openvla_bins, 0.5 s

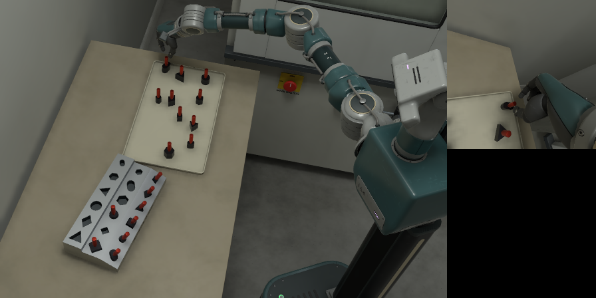R -186 -320 1904, -10 61 79, -67 -63 40, 11, tips 15 28 124, 15 65 126, 7 43 74, -10 40 66, -21 39 59. Base. Camera 2213, 10 -61 -79

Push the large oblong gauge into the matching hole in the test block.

125 143 149 129 127 129 29 128 128 128 128 128 128 128 128 128 128 128 128 128 128 128 128 128 128
